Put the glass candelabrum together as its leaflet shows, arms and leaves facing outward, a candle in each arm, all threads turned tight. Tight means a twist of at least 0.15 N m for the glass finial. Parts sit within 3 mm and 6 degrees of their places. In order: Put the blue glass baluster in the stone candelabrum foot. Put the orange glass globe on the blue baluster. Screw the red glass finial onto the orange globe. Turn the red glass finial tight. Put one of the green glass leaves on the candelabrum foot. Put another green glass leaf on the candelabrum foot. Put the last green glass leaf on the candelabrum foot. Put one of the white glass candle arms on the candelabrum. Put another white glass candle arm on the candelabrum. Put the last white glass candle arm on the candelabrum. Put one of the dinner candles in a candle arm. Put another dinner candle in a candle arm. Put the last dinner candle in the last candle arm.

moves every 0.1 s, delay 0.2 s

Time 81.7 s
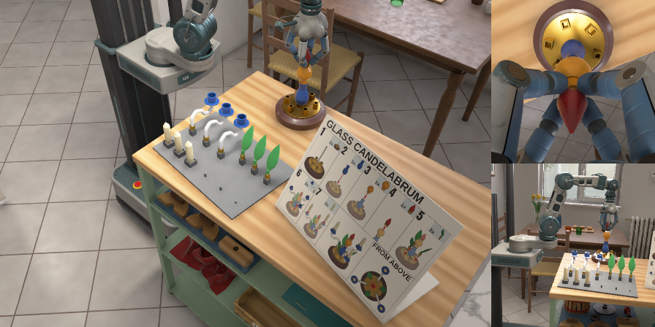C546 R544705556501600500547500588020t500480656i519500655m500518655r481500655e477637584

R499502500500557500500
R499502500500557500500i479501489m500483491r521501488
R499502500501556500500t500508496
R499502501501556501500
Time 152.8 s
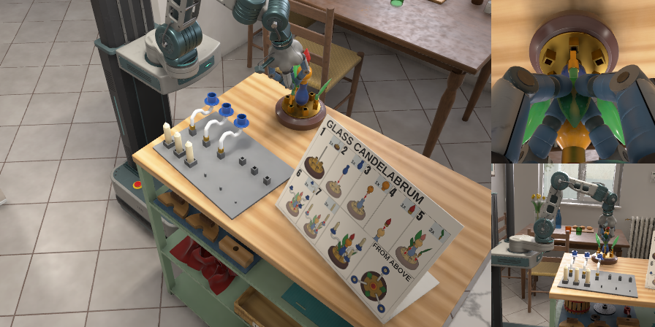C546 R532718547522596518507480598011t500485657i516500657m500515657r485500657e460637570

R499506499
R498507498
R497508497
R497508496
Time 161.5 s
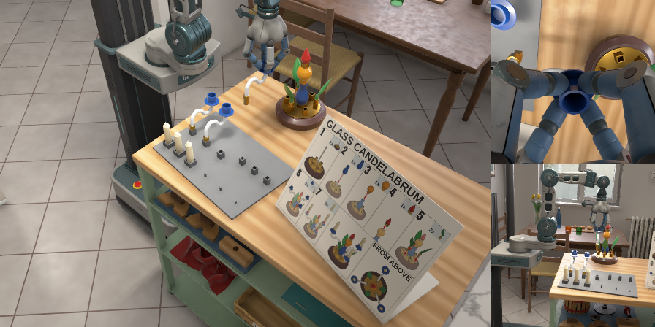C546 R515700546500600499599500513021t500480655i521500656m500521656r480500655e454634586

R535487541
R537488539500501500500
R539489536
R542490534
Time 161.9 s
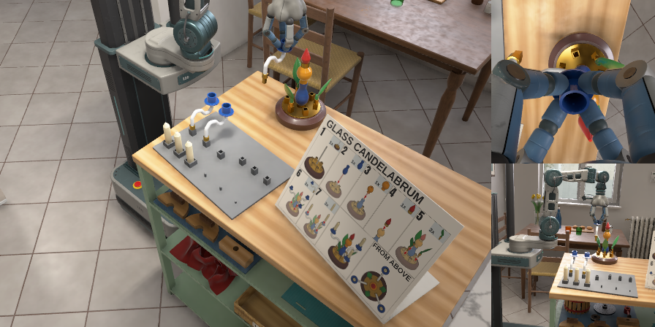C546 R529693564500600500599500512021t500480655i521500656m500521656r480500655e461634591

R545491531
R547495527
R549503522
R545517512500501499500
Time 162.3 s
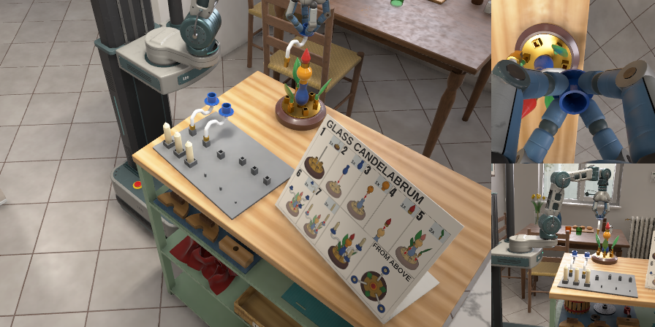C546 R548689578500600500599500511021t500480655i521500656m500521656r480500655e476636594

R536533499
R525542489500501499500e519512490
R516544484t500523486m500459468e512510487
R510537487
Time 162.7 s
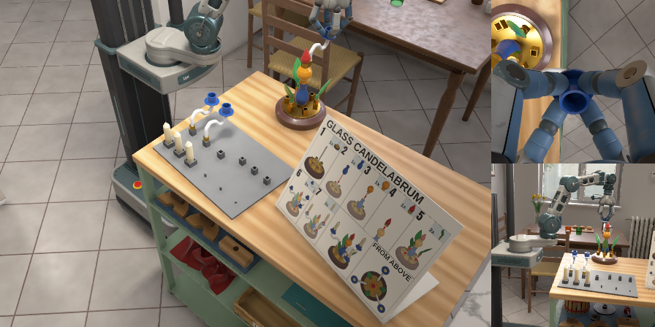C546 R566701581499600500600501510021t500480655i521500656m500521656r480500655e496643594

R505527492
R501515497
R499506498
hold
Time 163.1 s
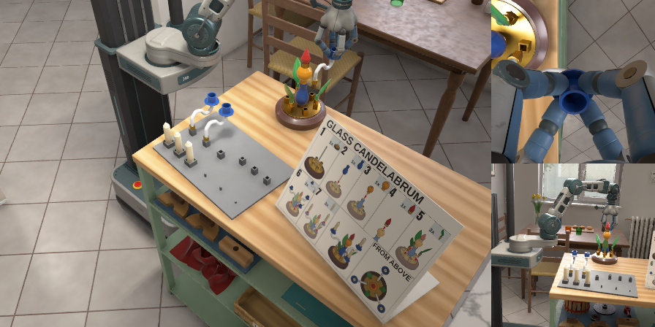C546 R569713578500600500600500510021t500480655i521500656m500521656r480500655e498645592

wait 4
R499500500
hold
hold
hold
R501504499500504500500
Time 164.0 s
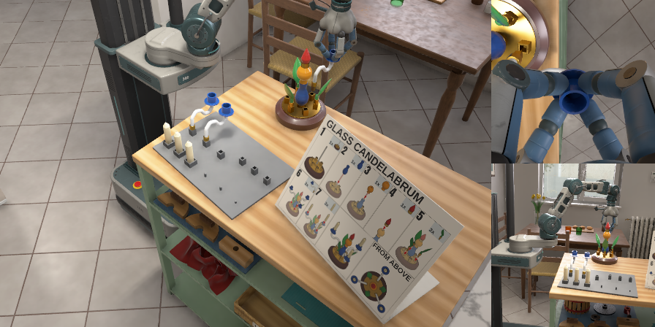C546 R569714577500600500600500510021t500480655i521500656m500521656r480500655e498645591

R501508499500506500500
R501508500500505500500
R500506500
R499505500
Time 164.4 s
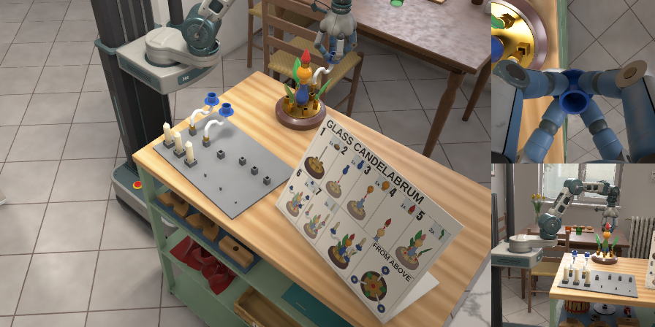C546 R569716577500600500600500504021t500480655i521500656m500521656r480500655e498645591

R499505499
R498506499
R496507499
R496509498
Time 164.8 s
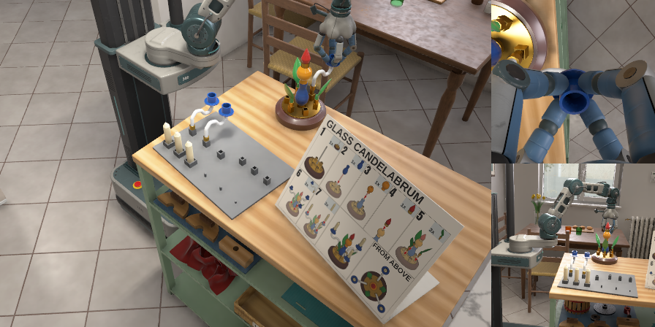C546 R569718577501600500600499503021t500480655i521500656m500521656r480500655e498645591

R498509499
R499506499
hold
hold
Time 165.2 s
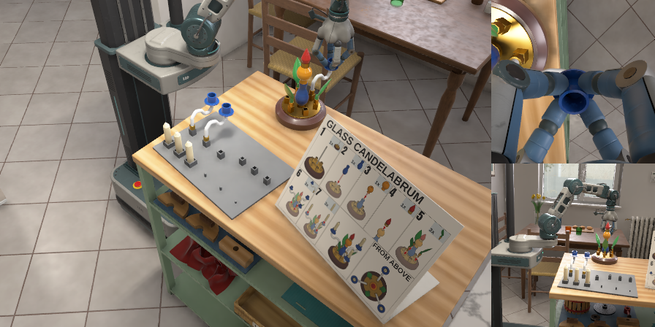C546 R568722577501600500600499503021t500480655i521500656m500520656r480500655e498645591

R499500500
Rt500522487i459500468m500459467
Rt500512494i477500487m500476486r521500488
Rt500501500i500500501m500500501r499500500
Rt500498500i502500500m500502500r498500500
Rt500496500i504500500m500504500r496500500
hold
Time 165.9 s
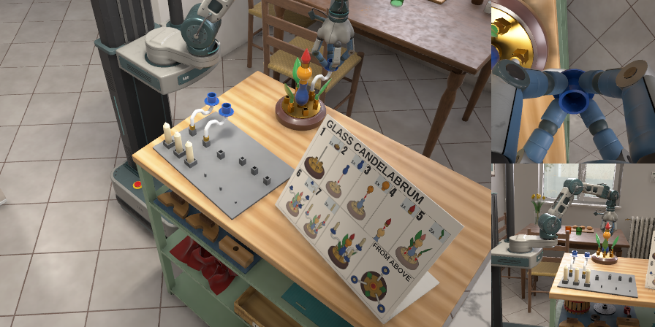C546 R568722577501600500600499503024t500479655i522500657m500522657r479500656e498645591

hold
hold
hold
Rt500501500
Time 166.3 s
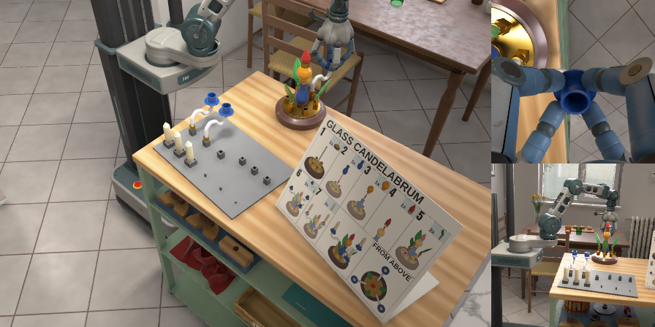C546 R568722577500600500600500503031t500476655i525500656m500525656r476500655e498645591

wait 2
Rt500495501i505500500m500505500r495500501
Rt500493502i506500501m500506501r493500502
Rt500493502i506500501m500506501r493500502
Rt500495501m500504501r495500501
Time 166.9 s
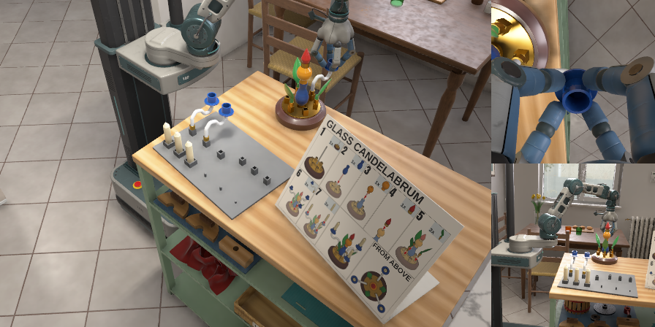C546 R568722577500600500600500503034t500474656i527500656m500527656r474500656e498645591

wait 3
Ri501500500
hold
R500499500
R500492500
R498484500
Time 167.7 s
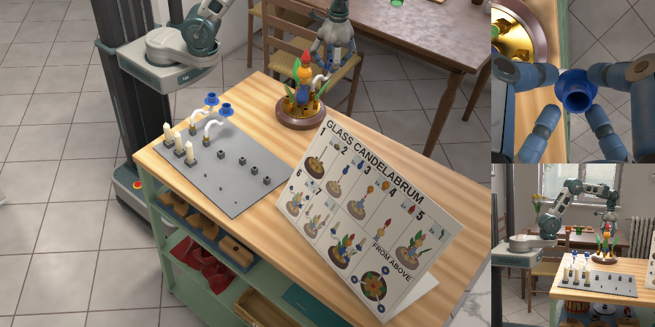C546 R568722577500600500600500503045t500468657i532500657m500532657r468500657e498645591

R490474501
R480467503500501500500
R467467505
R458471505500502501500
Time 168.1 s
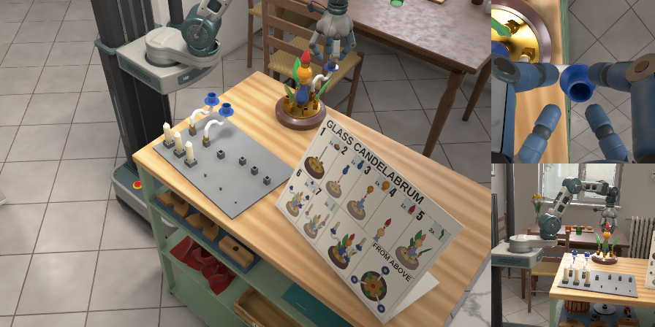C546 R565714577500600500600500503045t500468657i533500657m500532657r468500657e495643591

R452477499500502501500
R450482493
R449489485
R450494480
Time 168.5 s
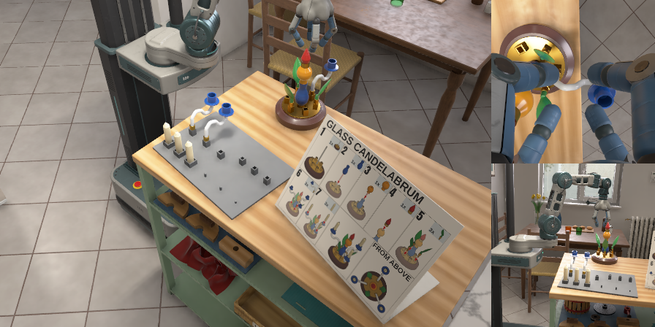C546 R547702578501600500600499501045t500468657i533500657m500532657r468500657e479637593

R451499475
R453502472500499501500
R455506469500498501500
R457508467
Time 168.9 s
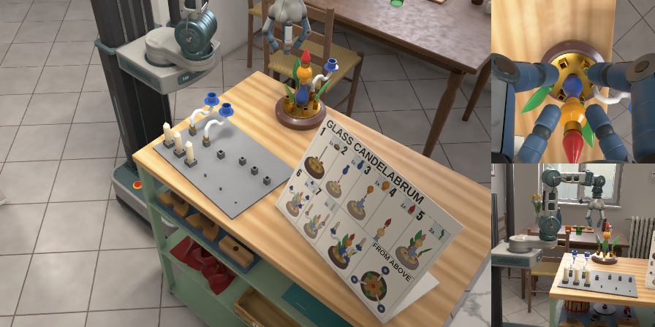C546 R527700569501600500600499501045t500468657i533500657m500532657r468500657e460634592

R458510466500499501500
R460511465500498501500
R461512465500498501500
R461513465500498501500
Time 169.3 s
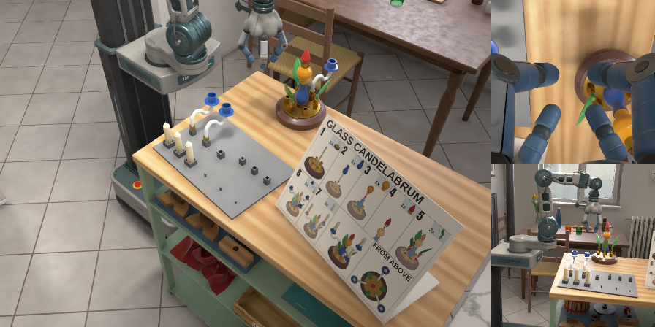C546 R508704555501600500600499503045t500468657i533500657m500532657r468500657e446634590

R461513465500497500500
R462515465500496500500
R467519469499496500500
R474521475499497500500
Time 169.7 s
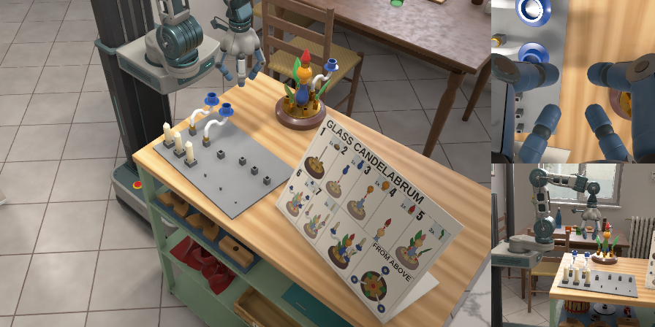C546 R492710540501600501600499508045t500468657i533500657m500532657r468500657e439635588

R485520486499498501500
R494517495
R500509500
R501503501
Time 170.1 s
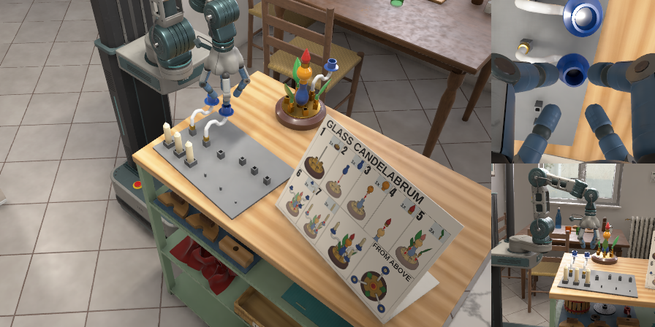C546 R482718531500600500599500512045t500468657i533500657m500532657r468500657e437634584

hold
hold
hold
R499505500
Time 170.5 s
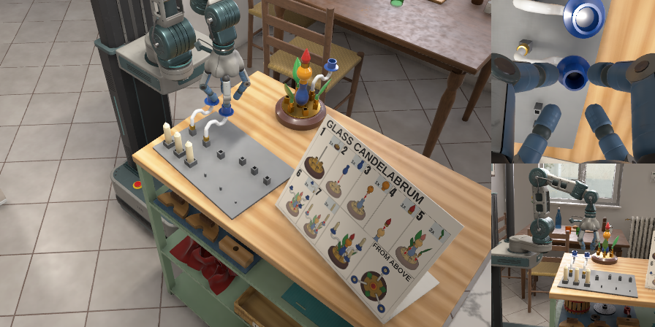C546 R483720531500600500599500512045t500468657i533500657m500532657r468500657e437634584

R498512499
R499518499
R500521500
R500518500500500499500
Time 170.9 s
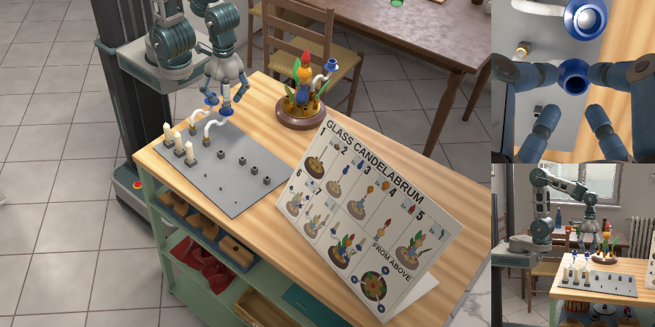C546 R482723531500600500599500512045t500468657i533500657m500532657r468500657e438634583

R500513500
R499507500
hold
hold
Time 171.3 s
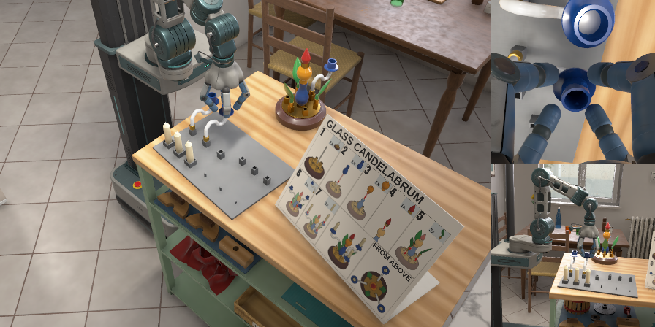C546 R482730531500600500599500512045t500468657i533500657m500532657r468500657e440634581

Rt500505500i495500500m500494500r505500500
Rt500511500i489500500m500489500r511500500
Rt500508500i492500500m500492500r508500500
Rt500507497i488500495m500488495r512500495
Rt500516491i473500485m500473485r527500485
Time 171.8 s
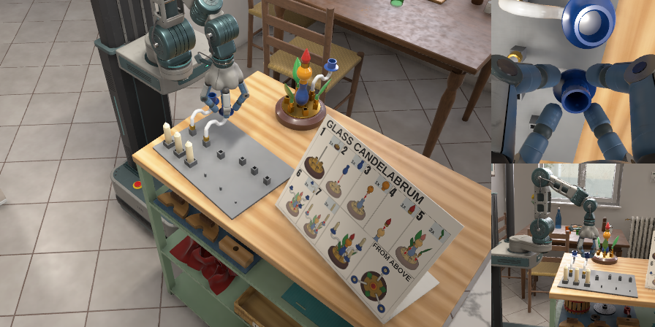C546 R482730531500600500599500512037t500472657i529500657m500528657r471500657e439634581

Rt500525485i460500473m500460472r539500473
Rt500520489i468500480m500468479r531500480
Rt500517492i472500484m500471483r527500484
Rt500519490i468500480m500468479r531500480
